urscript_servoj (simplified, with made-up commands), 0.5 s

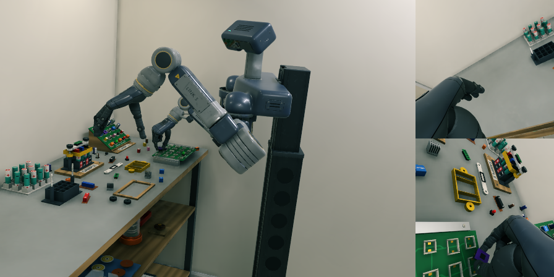R joints 90 39 -56 108 62 -95 -46, 396 -389 52, 7 -12 -99, 82 58 -1, 5, tips 15 32 124, 16 59 125, 6 44 67, -10 40 58, -21 40 53. L joints 90 96 -46 95 96 -97 9, 394 428 330, 0 0 -100, -100 0 0, 96, tips 15 12 123, 21 -106 124, 4 -106 125, -13 -107 122, -28 -104 102. Torso joints 517. Base. Camera 133 1589 650, 2 -97 -26, -100 -5 9
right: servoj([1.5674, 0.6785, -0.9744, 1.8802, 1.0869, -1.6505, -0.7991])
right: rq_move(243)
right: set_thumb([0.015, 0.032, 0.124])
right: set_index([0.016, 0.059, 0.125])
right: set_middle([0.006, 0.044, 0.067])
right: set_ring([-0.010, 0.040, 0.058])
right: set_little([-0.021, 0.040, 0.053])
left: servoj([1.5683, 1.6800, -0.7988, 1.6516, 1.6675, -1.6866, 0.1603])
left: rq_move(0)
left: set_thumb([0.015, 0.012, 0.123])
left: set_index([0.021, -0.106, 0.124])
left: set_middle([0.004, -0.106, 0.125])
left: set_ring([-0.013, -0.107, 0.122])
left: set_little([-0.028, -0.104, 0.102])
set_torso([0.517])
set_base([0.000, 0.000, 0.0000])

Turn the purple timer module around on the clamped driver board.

right: servoj([1.3739, 0.9588, -1.0141, 1.4809, 1.5069, -1.7972, -1.3826])
right: rq_move(255)
right: set_thumb([0.016, 0.043, 0.121])
right: set_index([0.017, 0.051, 0.122])
right: set_middle([0.006, 0.045, 0.063])
right: set_ring([-0.010, 0.041, 0.057])
right: set_little([-0.021, 0.041, 0.051])
left: servoj([1.5687, 1.6810, -0.7977, 1.6508, 1.6685, -1.6876, 0.1601])
set_base([0.000, 0.000, 0.0003])
